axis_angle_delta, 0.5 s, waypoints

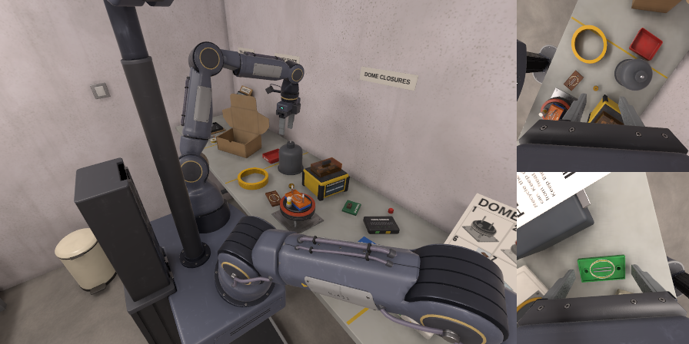R 363 -719 888, 0 0 -100, -94 35 0, 104. L 482 257 1131, -5 10 -99, 91 42 -1, 60. Base. Camera -82 -534 1548, 39 74 -54, 86 -50 -7

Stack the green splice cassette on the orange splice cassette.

right position: 0.1 -0.1 -1.4
left position: 0.0 0.0 0.0
base: 0.0 0.0 0.0
